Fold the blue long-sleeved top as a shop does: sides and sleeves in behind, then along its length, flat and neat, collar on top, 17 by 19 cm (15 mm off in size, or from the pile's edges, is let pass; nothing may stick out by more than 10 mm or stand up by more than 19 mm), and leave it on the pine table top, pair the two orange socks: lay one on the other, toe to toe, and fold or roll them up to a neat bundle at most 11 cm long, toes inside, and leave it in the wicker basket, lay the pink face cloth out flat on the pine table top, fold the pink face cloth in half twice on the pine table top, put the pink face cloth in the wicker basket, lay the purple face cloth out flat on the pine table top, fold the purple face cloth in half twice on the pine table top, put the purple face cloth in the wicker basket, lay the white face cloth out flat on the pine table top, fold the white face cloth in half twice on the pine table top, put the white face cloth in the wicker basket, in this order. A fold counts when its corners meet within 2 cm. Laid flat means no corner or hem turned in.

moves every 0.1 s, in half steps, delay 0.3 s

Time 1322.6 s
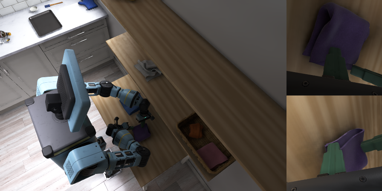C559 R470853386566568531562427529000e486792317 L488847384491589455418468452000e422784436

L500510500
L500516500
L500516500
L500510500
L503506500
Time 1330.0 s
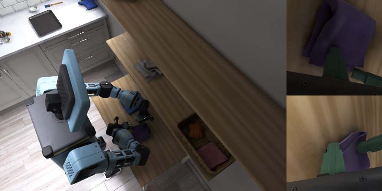C559 R469854387566568532561427530000e485792319 L488851385491589455418468452000e421785435

hold
hold
R498496501 L501492502
R497492502 L501484502
R497484502 L498480501
R499478498500500500515 L496480501
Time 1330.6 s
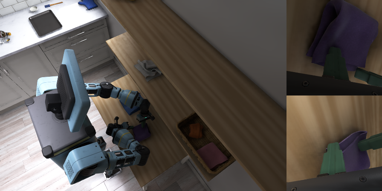C559 R469854387566568532561427530000e485792319 L489851386491589455418468452000e422785434

R509468486500500503500 L488478511501502492500
R522458472498500504526 L475478523503504483500
R531456460498500507500 L460480534502506479500
R536462454498500507509e534458445 L452484535502506479500
R538478457498502504500e527462448 L448492531504504482500
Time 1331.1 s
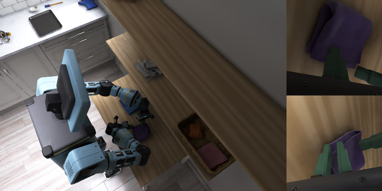C559 R470849386565569532562428530015e487790318 L488846387494589456417471453000e420784439

R538492465498500504507 L446500524505502486500
R543498471498500504500 L443502520505500486500e444500553
R541502475498500504500 L443504514505500486500
R527500486 L463502507
L487502502
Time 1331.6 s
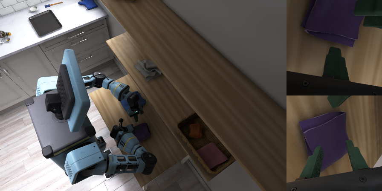C559 R479841375562573530566431531045e495780304 L475842396509591460412488455000e405786459

L500500500
hold
hold
hold
R489504488502488496500 L501498492503504500510
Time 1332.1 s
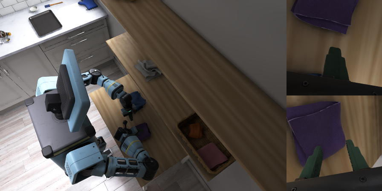C559 R485841372560574529567433532045e496777298 L467843398514591462411495454000e397786465

R478506477502474493500 L503496483503508500518
R477508475505468494500 L502498476504508502500
R483508480507468492500 L505500469504506502510
R487512482505470494500e501484460 L508504457507504502500
R489516485504470495500 L511510447511502505507
